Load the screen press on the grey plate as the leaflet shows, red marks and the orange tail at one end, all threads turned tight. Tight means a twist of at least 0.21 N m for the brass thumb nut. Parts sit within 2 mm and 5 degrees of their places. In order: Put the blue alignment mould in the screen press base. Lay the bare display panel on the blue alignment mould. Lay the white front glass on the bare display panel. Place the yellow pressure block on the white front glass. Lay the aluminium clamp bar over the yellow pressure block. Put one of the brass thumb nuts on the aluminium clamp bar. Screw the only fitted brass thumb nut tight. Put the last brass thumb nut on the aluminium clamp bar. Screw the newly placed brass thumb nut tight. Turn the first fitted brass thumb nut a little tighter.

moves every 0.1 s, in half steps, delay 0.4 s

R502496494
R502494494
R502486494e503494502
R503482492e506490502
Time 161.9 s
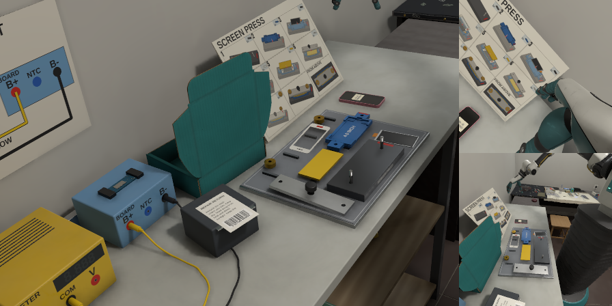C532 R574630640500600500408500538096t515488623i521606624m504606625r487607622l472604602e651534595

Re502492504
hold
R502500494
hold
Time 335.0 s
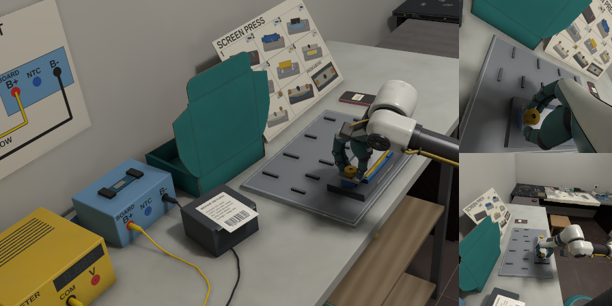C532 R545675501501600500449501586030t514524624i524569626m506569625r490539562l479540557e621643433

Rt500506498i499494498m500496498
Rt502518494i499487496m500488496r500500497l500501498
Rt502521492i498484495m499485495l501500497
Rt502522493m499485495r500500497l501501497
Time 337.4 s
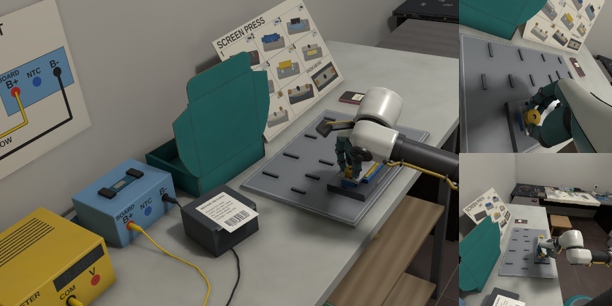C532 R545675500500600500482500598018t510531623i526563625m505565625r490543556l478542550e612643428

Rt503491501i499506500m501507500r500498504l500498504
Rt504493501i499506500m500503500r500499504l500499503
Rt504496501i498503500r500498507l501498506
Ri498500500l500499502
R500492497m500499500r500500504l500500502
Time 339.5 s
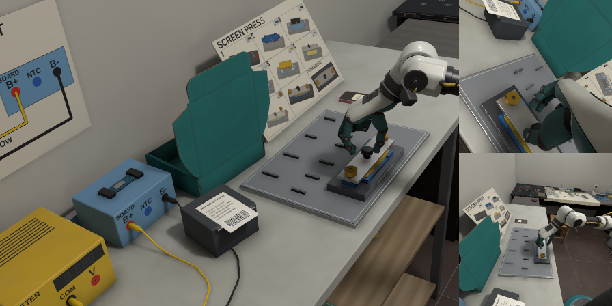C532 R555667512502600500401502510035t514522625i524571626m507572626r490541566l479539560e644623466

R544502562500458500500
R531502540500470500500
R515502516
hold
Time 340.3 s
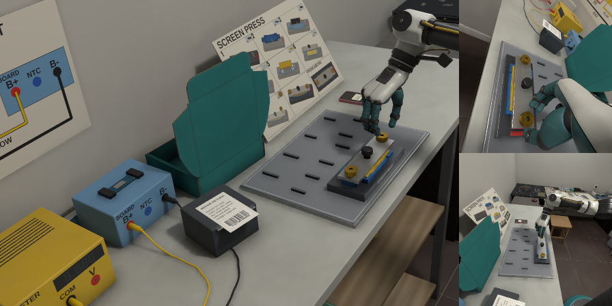C532 R570669533500600500411500454035t514522625i524571626m507572626r490541566l479539560e631611479

R498516496
R498520496502498501500
R498520496
R500514497
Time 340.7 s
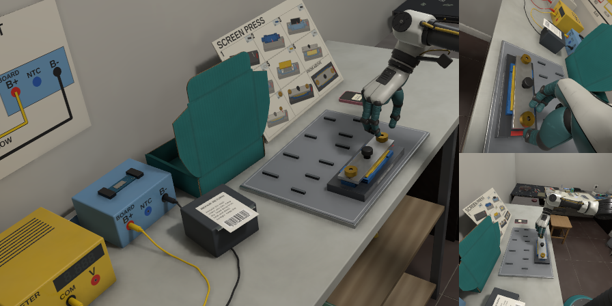C532 R570669533500600500411500454035t514522625i524571626m507572626r490541566l479539560e630611479

hold
R501498498
hold
hold
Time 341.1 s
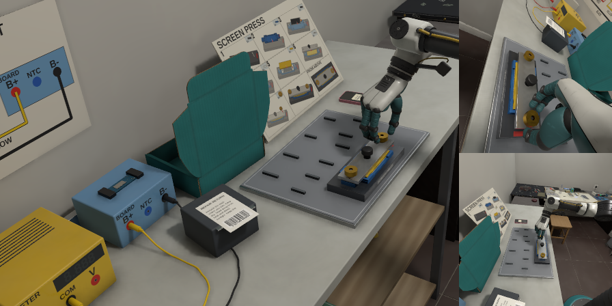C532 R569674533500600500411500454035t514522625i524571626m507572626r490541566l479539560e628612478

Rt501512500i500488500m500488500
Rt501509499i500495499m500496499r500500499l500500499
Rt501505499i500495499m500496499
Rt500505498i499495498m500495498
Rt501517495i498488497m499489497r500500498l500501498
Rt503528490i498483495m499484494r500500497l501500497
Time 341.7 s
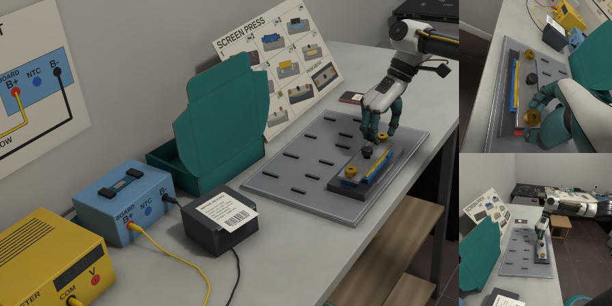C532 R569674533500600500411500454030t514524625i524569626m507569626r490541566l479539560e627612478

R501496498501520498500t504532487i498482494m499483493l501500497
R503496500501554498500r500500497l501501498
R504496498500580500500r500500497l500500498
R502496497502586501500l500500498
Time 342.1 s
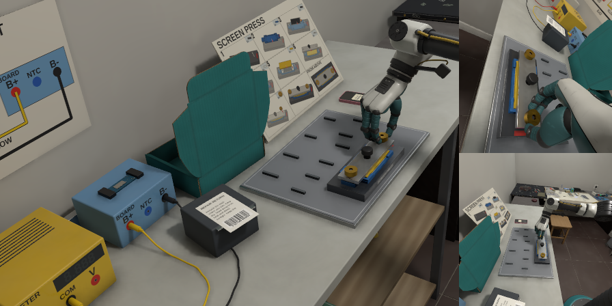C532 R569674533500600500411500454021t515529624i524565625m506565625r490540565l479539558e627612478

R502496497502584501500i495483494r500500497l500500498
R500496497502582501500
R500494497500580503500t507530488r500501497l500501498
R500494497500564503500
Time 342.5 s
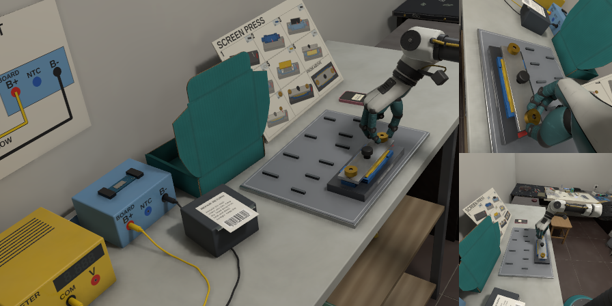C532 R569674533501600500401501489018t513531624i526563625m506564625r490540561l479540555e639614476

R501494498502536501500t509530488
Rr499501499l500501499
hold
Rt510530488i497482494r499501499l500501499
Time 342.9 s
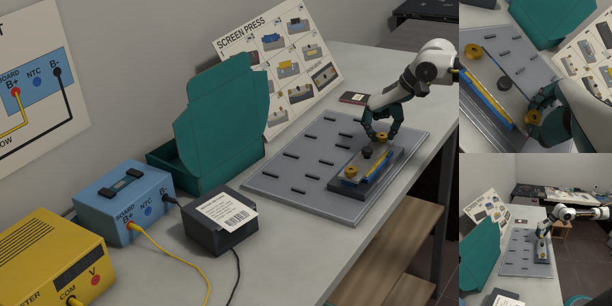C532 R569674533500600500409500542019t511531624i524564625m506565625r491541558l479540553e650616471

R501494498500504500500
R501494498500526500500
R500494497500548500500t510530487r500501499
R501494496501542498500
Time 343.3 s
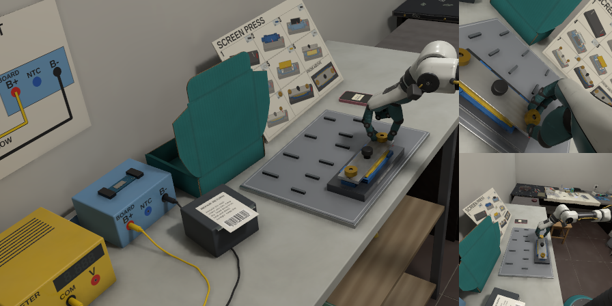C532 R569674533500600501414499550019t511531624i524564625m506565625r490542557l478541551e651618468

hold
hold
R501494498500502500500t511530487i496481493
hold
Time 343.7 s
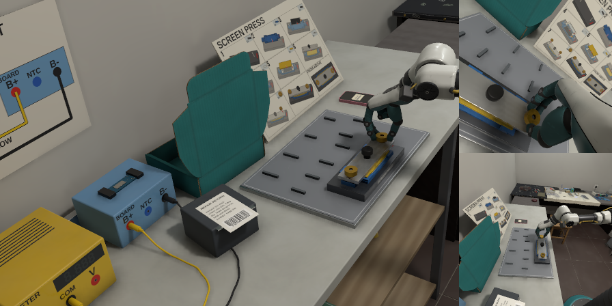C532 R569674533500600500425499566019t512531624i525564626m506564625r490542556l478542551e651621466

hold
R500494497500528500500
R500494497500550500500
R499494494500544500500
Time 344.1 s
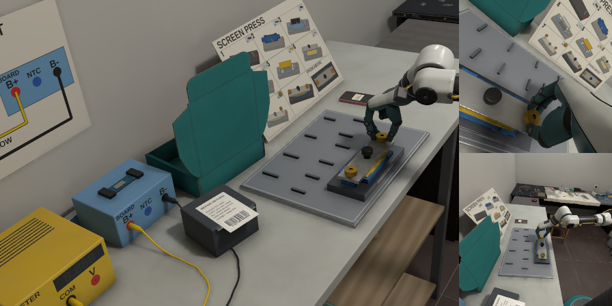C532 R569674533500600501428499570019t513531624i524564626m506564625r490543556l478542551e650623465

hold
hold
Rt512531487
hold
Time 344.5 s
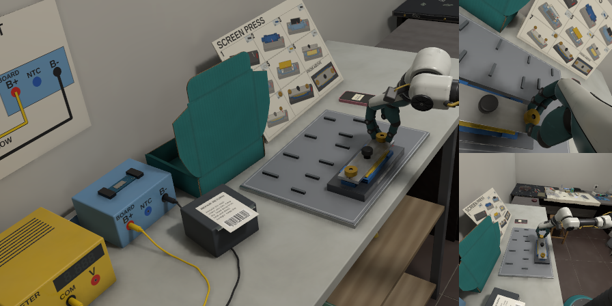C532 R569674533500600501444499583019t513530624i524564626m506564625r490543556l478542551e648625462

R500494497500516500500
R500494497500542500500
R499494494500548500500
R499494494500530500500
hold
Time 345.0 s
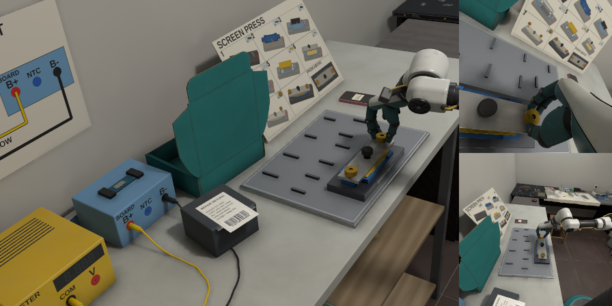C532 R569674533500600501447499585019t513531624i524564626m506564625r490543556l478542551e646627461

hold
R500494497500528500500
R498494496500552500500
R498494496500544500500
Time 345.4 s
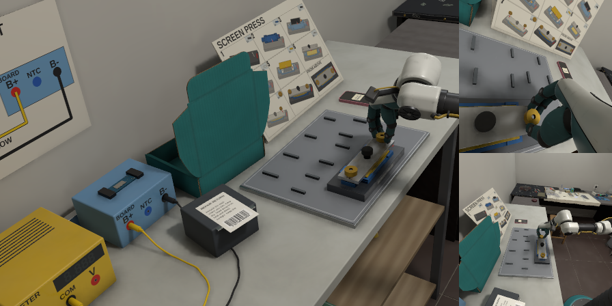C532 R569674533500600501468499595018t513531624i524564626m506564625r490543556l478542551e641631458

R498494496498520499500t514531487i496480493
hold
R500494497500502500500
hold
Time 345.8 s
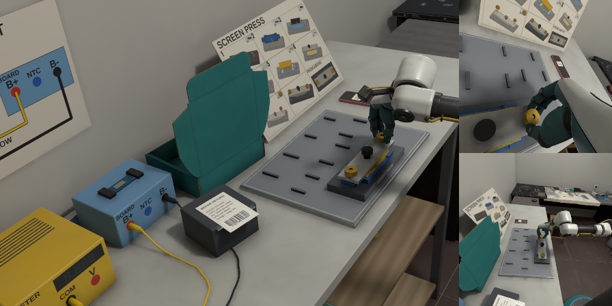C532 R569674533500600501484499599018t513531624i524564626m506564625r490543556l478542551e636633456

hold
R500494497500514500500
R500494497500526500500t516531486
R498494496498524499500
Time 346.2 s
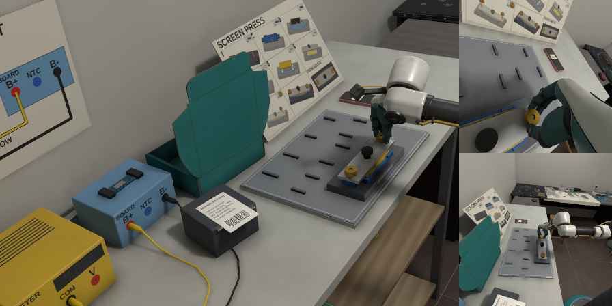C532 R569674533500600500493500600018t512530624i523564626m506564625r490543556l478542551e633633455

hold
hold
hold
R500494497500520500500
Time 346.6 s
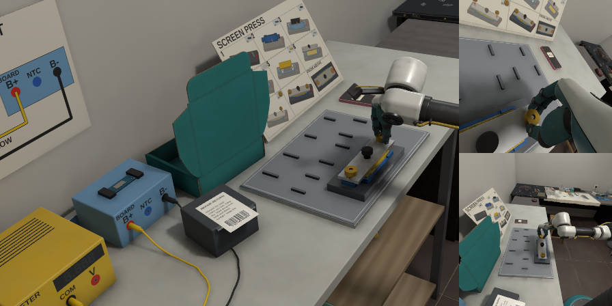C532 R569674533500600501503499600019t512530624i523564626m506564625r490543556l478542551e629634454

R498494496500536500500
R498496496500532500500
R498496496500516500500t517532486i498480492
hold
